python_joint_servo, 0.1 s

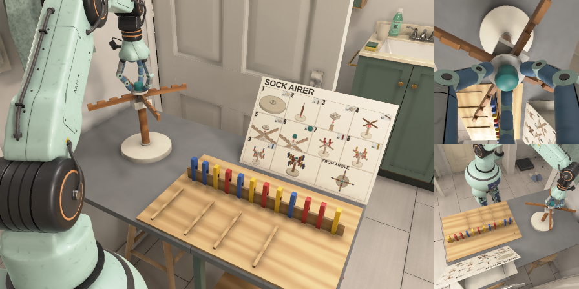R joints -4 41 63 0 71 59, 622 38 1073, 0 0 -100, 56 -83 0, 41, tips 0 -28 147, 25 14 146, -25 14 146. Torso joints 315. Base. Camera -402 -337 1540, 83 10 -55, 12 -99 0
arm.servo_j([-0.061, 0.712, 1.101, -0.006, 1.247, 1.034])
arm.gripper.move(0.041)
arm.move_thumb(0.000, -0.028, 0.147)
arm.move_index(0.025, 0.014, 0.146)
arm.move_middle(-0.025, 0.014, 0.146)
torso.move(0.315)
base.move(0.000, 0.000, 0.000)

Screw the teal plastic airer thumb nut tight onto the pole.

arm.servo_j([-0.061, 0.712, 1.101, -0.006, 1.247, 0.519])
arm.move_thumb(0.000, -0.028, 0.146)
arm.move_index(0.024, 0.014, 0.146)
